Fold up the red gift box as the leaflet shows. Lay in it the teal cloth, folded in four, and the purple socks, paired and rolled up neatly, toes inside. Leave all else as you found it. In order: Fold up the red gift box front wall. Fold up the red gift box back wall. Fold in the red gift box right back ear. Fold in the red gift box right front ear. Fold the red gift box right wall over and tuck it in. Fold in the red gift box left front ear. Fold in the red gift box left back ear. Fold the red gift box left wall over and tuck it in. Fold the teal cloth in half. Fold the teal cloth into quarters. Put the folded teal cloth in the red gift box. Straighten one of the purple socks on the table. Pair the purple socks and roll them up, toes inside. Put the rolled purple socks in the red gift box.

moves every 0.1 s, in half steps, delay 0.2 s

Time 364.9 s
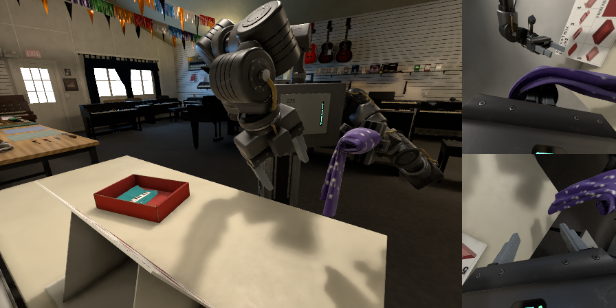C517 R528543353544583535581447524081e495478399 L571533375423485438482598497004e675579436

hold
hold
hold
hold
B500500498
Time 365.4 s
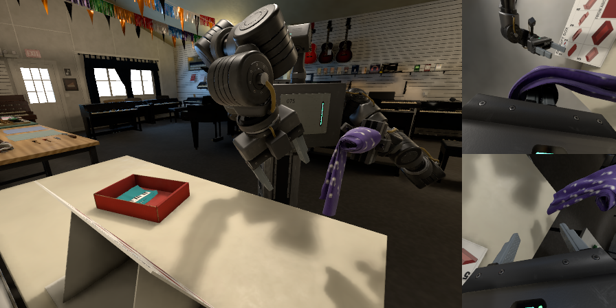C517 R528543353545582536581446521081e494479398 L571533375423485439482598497004e675579436

B500500496
B500500493
B500500491
B500500488
B500500487
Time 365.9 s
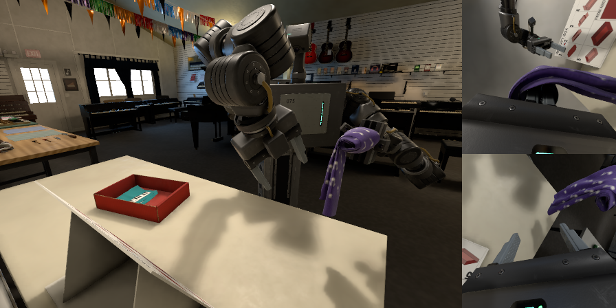C517 R526543354545582535582446520081e493479400 L569533375422485440482598498004e674579435

B500500486
B500500485
B500500483
B500500482
B500500482
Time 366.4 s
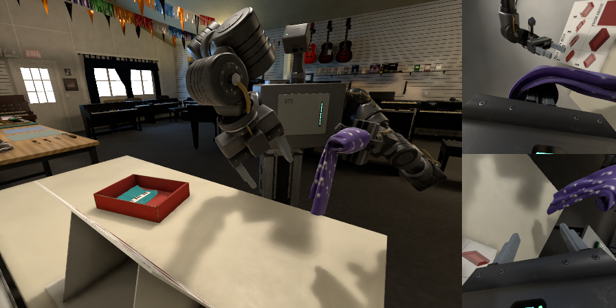C517 R519543356547582533583446516081e487479404 L562533375419485444482598498004e670579429

B500500482
B500500482
B500500482
B500500483
B500500484
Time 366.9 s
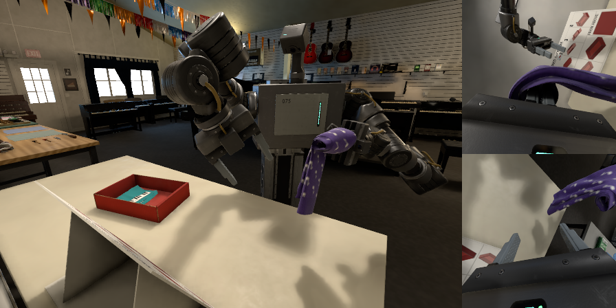C517 R509543360549582530583446511081e480479410 L554533376415485449482598500004e664579423

B500500485
B500500487
B500500488
B500500490
B500500492
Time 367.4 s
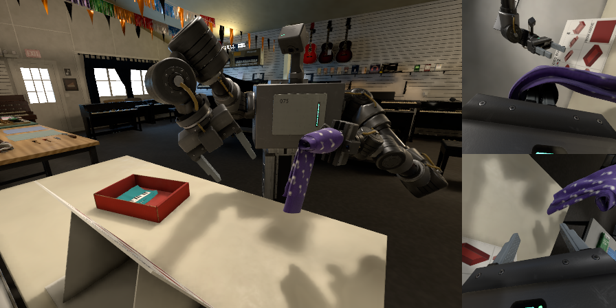C517 R501543364551582527584446507081e475479414 L547533377413485453482598501004e660579418

B500500495
hold
B500500499
B500500498
B500500496
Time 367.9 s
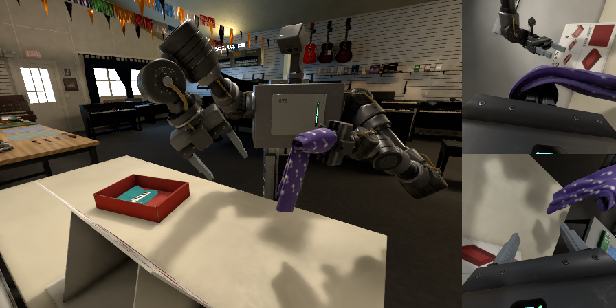C517 R498543365551582526584446505081e474479416 L544533378412485455482598501004e658579417

B500500493
B500500491
B500500489
B500500488
B500500486
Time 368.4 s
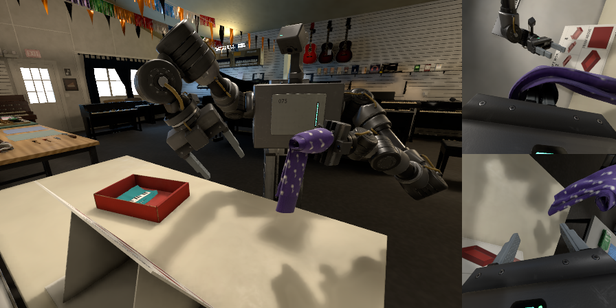C517 R495543367552582525584446503081e472479418 L541533378411485457482598501004e656579415

B500500484
B500500483
B500500482
B500500482
B500500482
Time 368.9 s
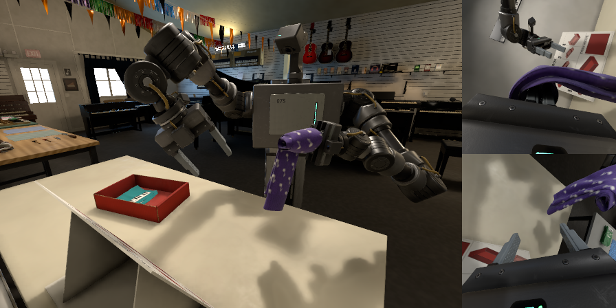C517 R487543371553582522584446498081e467479424 L534533380409485462482598502004e651579410

B500500482
B500500482
B500500483
B500500485
B500500486
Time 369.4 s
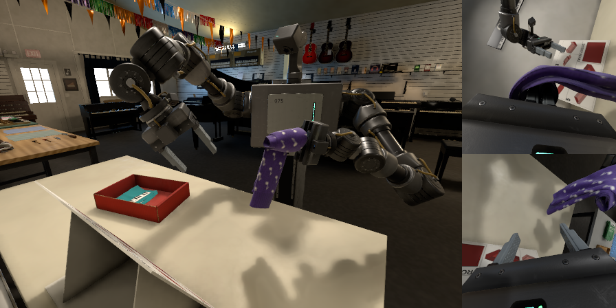C517 R479543377554582519584446493081e461479431 L526533383407485468483598503004e644579405

B500500487
B500500489
B500500491
B500500493
B500500495
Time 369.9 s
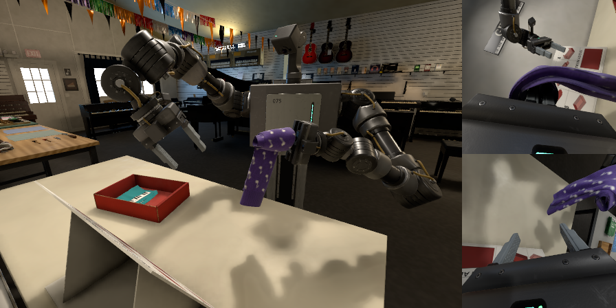C517 R473543381555582516583446489081e458479436 L520533385405485472483598504004e640579402

hold
B500500499
B500500498
B500500495
B500500492
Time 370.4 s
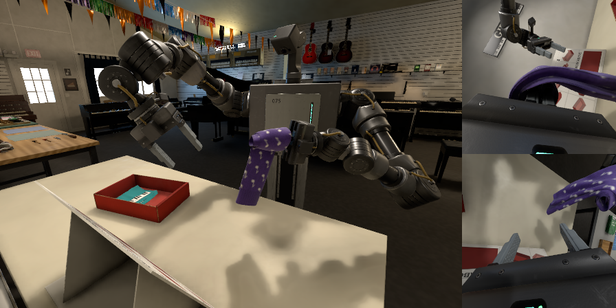C517 R471543382555582515583446488081e457479437 L519533385405485474483598504004e638579401

B500500490
B500500488
B500500487
B500500485
B500500484
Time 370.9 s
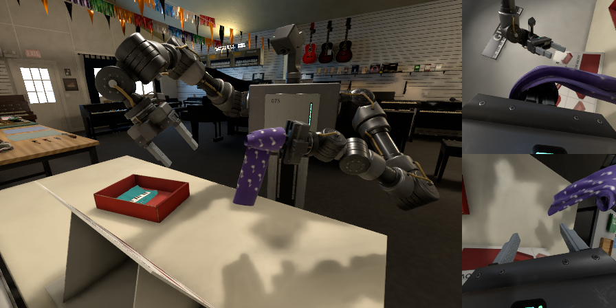C517 R467543385556582514583446485081e455479441 L515533387404485477483598505004e635579399

B500500482
B500500482
B500500482
B500500482
B500500482
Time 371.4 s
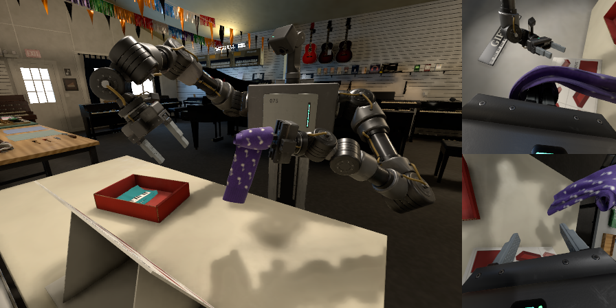C517 R460543392557582510582446481081e451479448 L507533391403485482483598506004e628579395

B500500483
B500500484
B500500485
B500500487
B500500488
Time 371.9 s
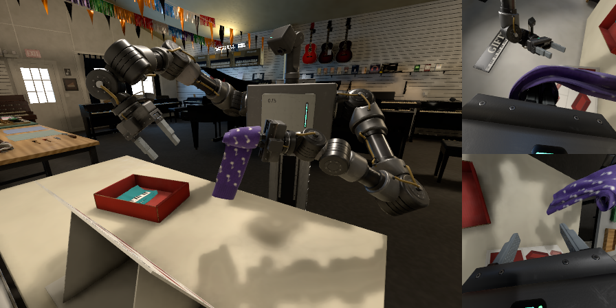C517 R453543399557582507580446476081e447479455 L500533395402485488484598507004e621579392

B500500491
B500500493
B500500495
hold
hold
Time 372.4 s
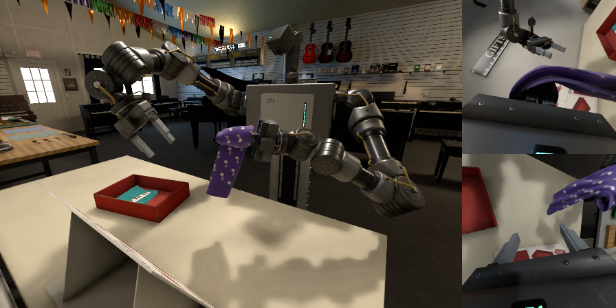C517 R449543403557582505580446473081e446479459 L496533397402485492484598508004e617579391

B500500498
B500500495
B500500493
B500500491
B500500489
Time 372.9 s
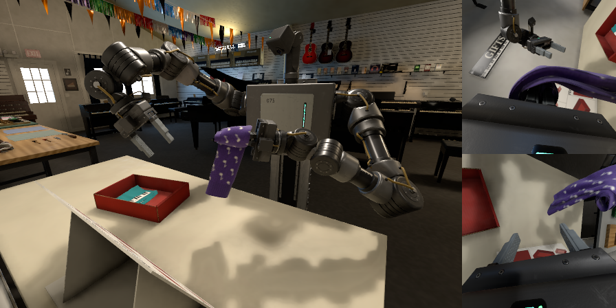C517 R448543404557582504579446472081e445479461 L495533398401485493484598508004e616579390

B500500486
B500500485
B500500483
B500500483
B500500482
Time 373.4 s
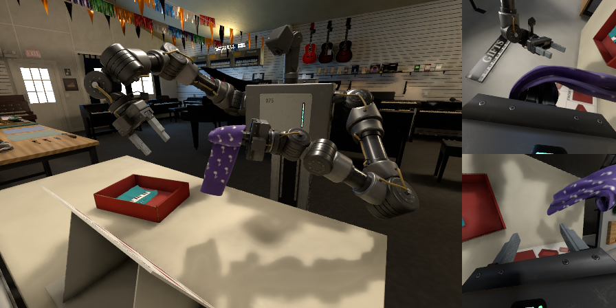C517 R443543410557582502578446468081e443479467 L490533402401485497484598508004e610579388

B500500482
B500500482
B500500482
B500500483
B500500484
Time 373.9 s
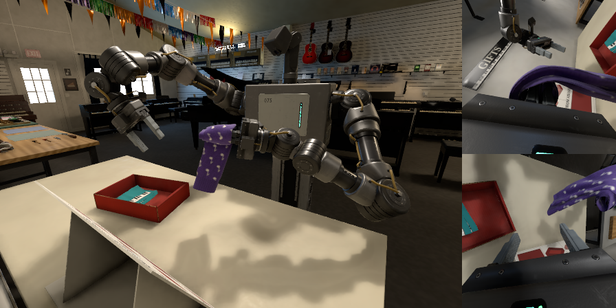C517 R437543418557582498576446463081e441479475 L483533407401485504485598509004e602579386

B500500485
B500500486
B500500488
B500500491
B500500493
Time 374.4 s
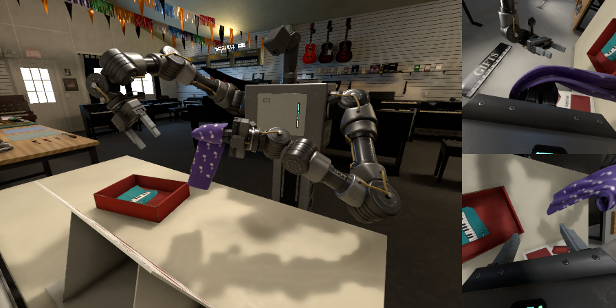C517 R432543426557582495574446459081e439479482 L478533412402485509486598510004e595579384

B500500495
B500500497
B500500495
B500500487
B500500481
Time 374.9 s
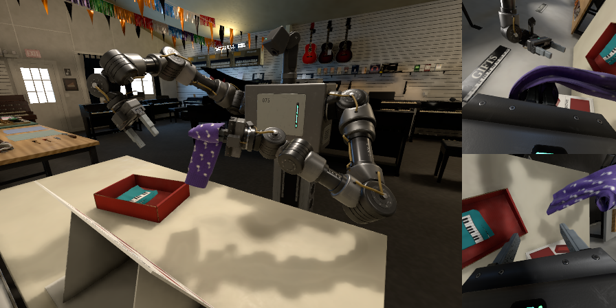C517 R431543429557582494573446458081e439479485 L476533414402485511486598511004e593579384

L499500503 B500500483
hold
hold
hold
hold
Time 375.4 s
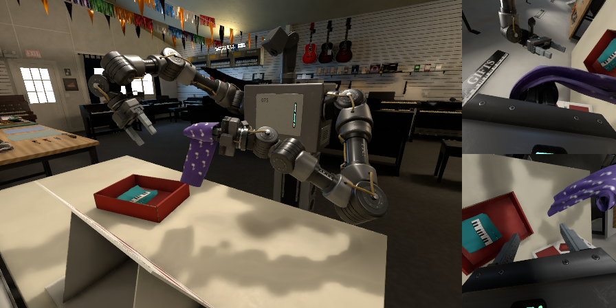C517 R427543435557582491571446455081e438479490 L472533419402485515486598511004e588579383

hold
hold
hold
hold
hold
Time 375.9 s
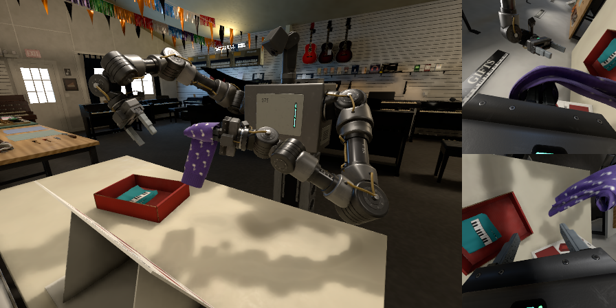C517 R427543435557582491571446455081e438479490 L472533418402485515486598511004e588579383

hold
hold
hold
hold
hold
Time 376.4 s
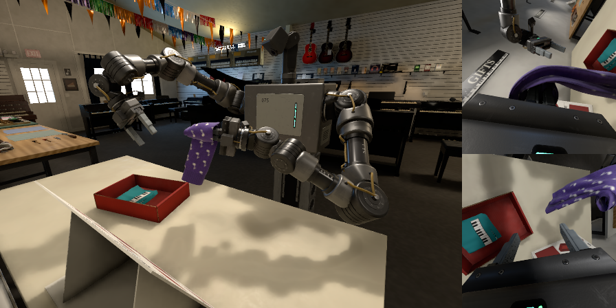C517 R427543435557582491571446455081e438479490 L472533418402485515486598511004e588579383

hold
hold
hold
hold
hold
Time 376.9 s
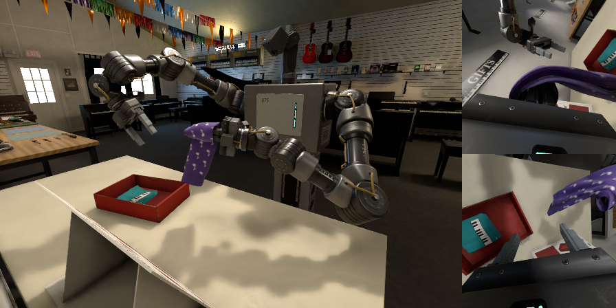C517 R427543435557582491571446455081e438479490 L472533418402485515486598511004e588579383

hold
hold
hold
hold
hold
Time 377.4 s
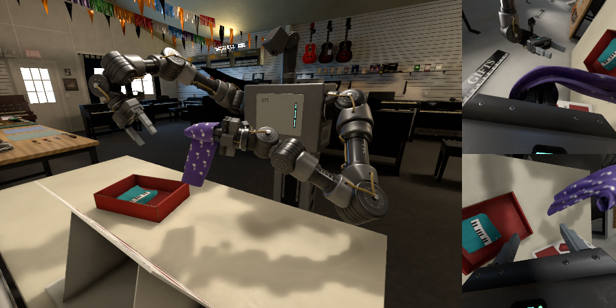C517 R427543435557582491571446455081e438479490 L472533418402485515486598511004e588579383

hold
hold
hold
hold
hold
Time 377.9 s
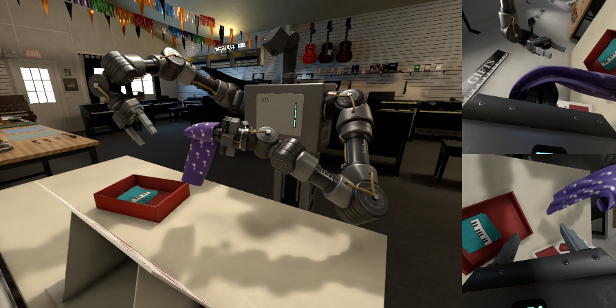C517 R427543435557582491571446455081e438479490 L472533418402485515486598511004e588579383

hold
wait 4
R504504498502504495500
R508510499504506489504
R514520496505510482500
R517524494505512478506e478534505
